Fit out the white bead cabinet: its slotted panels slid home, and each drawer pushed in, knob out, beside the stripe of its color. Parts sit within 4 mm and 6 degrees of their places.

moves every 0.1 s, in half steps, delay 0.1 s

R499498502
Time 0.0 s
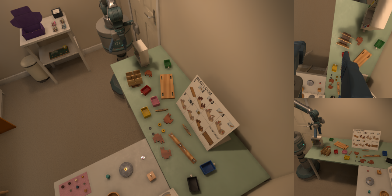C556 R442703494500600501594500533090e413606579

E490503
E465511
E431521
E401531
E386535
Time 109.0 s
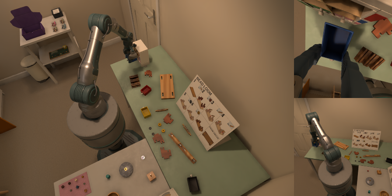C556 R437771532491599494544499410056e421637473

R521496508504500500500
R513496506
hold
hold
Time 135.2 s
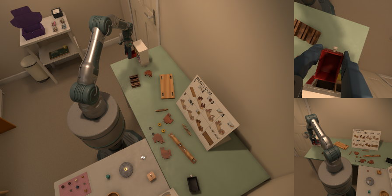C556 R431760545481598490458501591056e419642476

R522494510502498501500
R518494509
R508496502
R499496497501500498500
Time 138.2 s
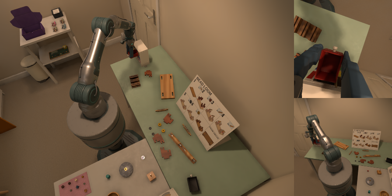C556 R434760547479597489457501590056e422645477

R504498500503500499500
R507496499
R506496496
R505496498
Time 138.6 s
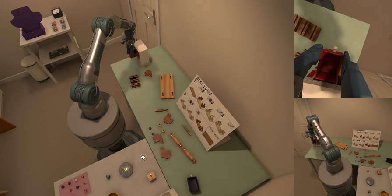C556 R435760547480597490457500590056e422645477

hold
R502498501
hold
R503496499
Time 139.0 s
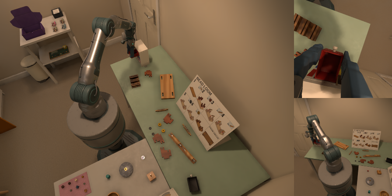C556 R436760548480597490457500590056e422645477

R505496498
R507496499
R509498500
hold
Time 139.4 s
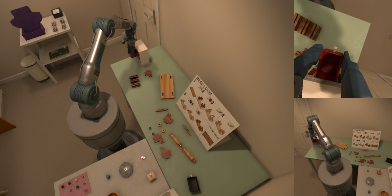C556 R437760548480597490457500590056e423646477

hold
hold
R512496503
R524496510
R536496513
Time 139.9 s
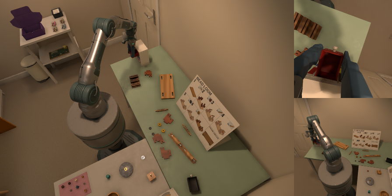C556 R438760549480597490457500590056e423647478

R538498514500502500526
R525496508
hold
hold
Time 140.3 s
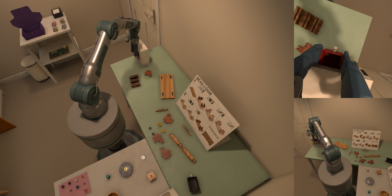C556 R444760552480597490457500590056e427652479

R499496497
hold
R497498496501500498508
R481498493503500493500
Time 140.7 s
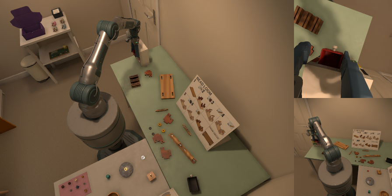C556 R444760552480597490457500591082e427652479

R464498487507500486500
R450498479512500475500
R454498467515500463500
R476498458519498456500
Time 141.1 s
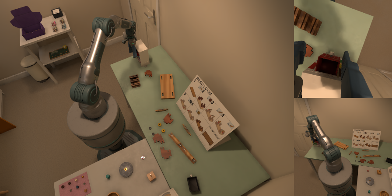C556 R440760551486599493458501591090e421643477

R504498453520498457500
R523500460519498465500
R529498472514498476500
R533498491507498486500
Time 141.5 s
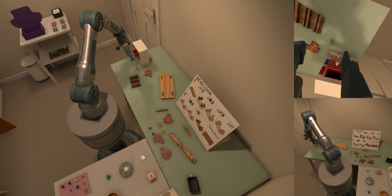C556 R437761542517598508457501590090e411630470

R537498507
R541498516
R539498515
R534496512
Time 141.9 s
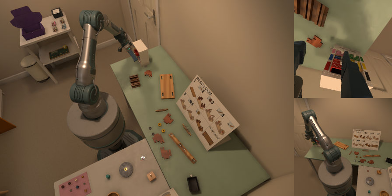C556 R444761543523597511456501590090e413630470

R523496507
R512496504
hold
hold
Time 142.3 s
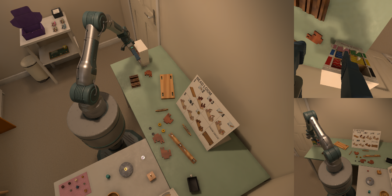C556 R449761545523597510456501590090e415632471

hold
R495496475498500499483
R491500451496500500500
R507512419490496502500
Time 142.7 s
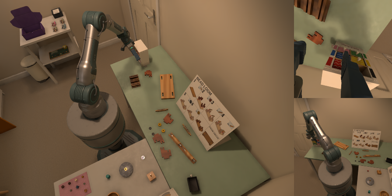C556 R449761544523597510456501590090e415631470

R533524398487494503500
R550530386484494505500
R553530385483494507500
R555526389484494505500
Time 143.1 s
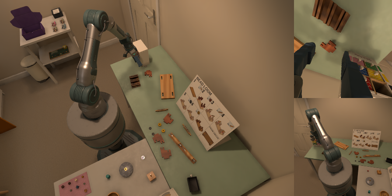C556 R455766523521598502453508588073e419628466

R561522390485492505500
R568516394485492505500
R575514399485494505500
R581512405486494503500
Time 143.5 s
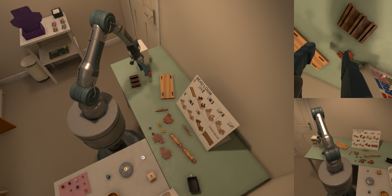C556 R468771502517598493447515584073e430626460

R585512405488492504500
R584510405488492504500
R583508404488492504500
R579508402488494503500
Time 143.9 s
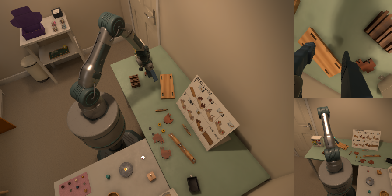C556 R484773483514598486442519579073e442628454

R574508398488494506500
R568508393489494507500
R563508392489492507500
R557508389489492507500
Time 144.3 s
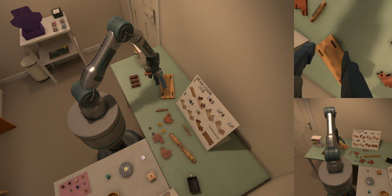C556 R499775462509598480437521575073e454630445

R552508387491492508500
R547506384491492508500
R542506383492494509500
R536506381492494509500
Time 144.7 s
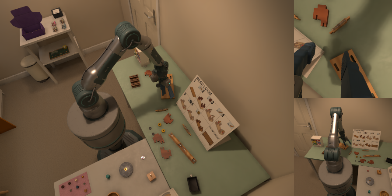C556 R509777442505597476432521571073e464632433

R533508380493492510500
R530508379493490510500
R530506378494488511500
R531506380496486510500
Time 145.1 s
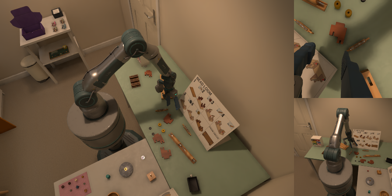C556 R517780415498596472426518565073e472634420

R536504383500482508500
R539504384500480506500
R542502384501476504500
R544502385501474504500
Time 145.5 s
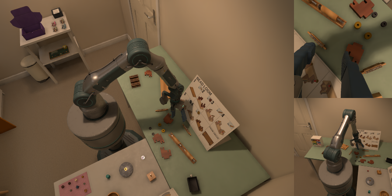C556 R524781391496596472418513555073e477636405

R544500383501474504500
R541500382499474503500
R535498381500474500500
R528498380500474500500
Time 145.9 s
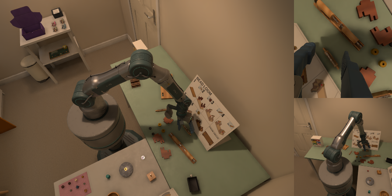C556 R533782368497596473408509539073e481640389

R524496377498474501500
R518496378496474501500
R513496376496474501500
R506494376496474501500
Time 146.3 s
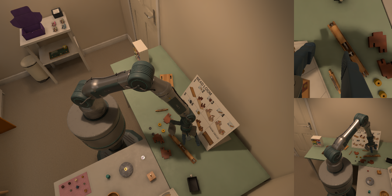C556 R538782343501596473403507522073e481643375

R499494375495476503500
R493494375494476503500
R488494374492476503500
R484492375492478503500
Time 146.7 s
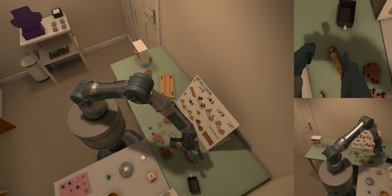C556 R538782321503596471400505507073e478646360

R478492379492478504500
R476492394494480504500
R478494413494484502500
R484494450496492502500
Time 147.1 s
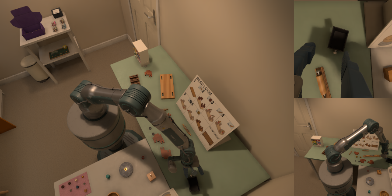C556 R534781297505595469400502491073e474648348

hold
R498496500498500500500
hold
hold
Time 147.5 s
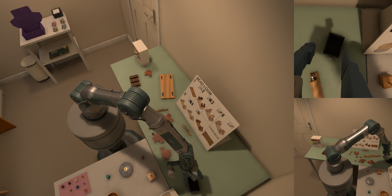C556 R533781291506594467401502487073e473649345

R501516504500502502500
R505534509498504504500
R505546509
R505540505498502504500
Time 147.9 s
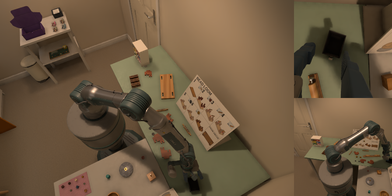C556 R534786291504594466401500489073e475652345

R504530502
R506520503500500500500
R502510500
hold
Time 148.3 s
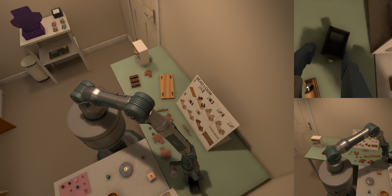C556 R535792292502594466401498489073e477659345

hold
R496496502500500500460
R496496502500500500460
R498498500500500500460
R498498500500500500460
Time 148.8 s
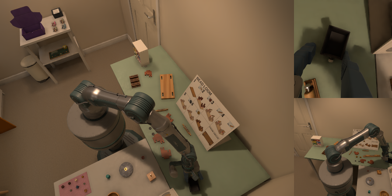C556 R535792292502594466401498489065e477659345

R498498500500500500490
R498498500500500500490
R498494500500500500490
R498470500
R498440500
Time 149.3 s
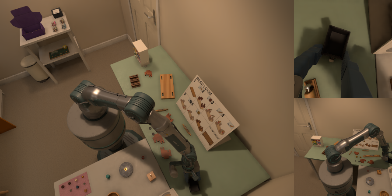C556 R535792292502594466401498489055e478659345

R498412502
R496408502
R496436500
R496474500
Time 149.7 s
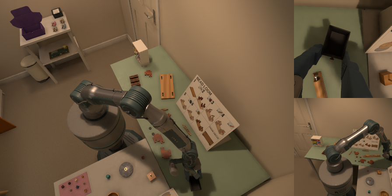C556 R535780292502594466401499489055e474649347

hold
hold
hold
hold
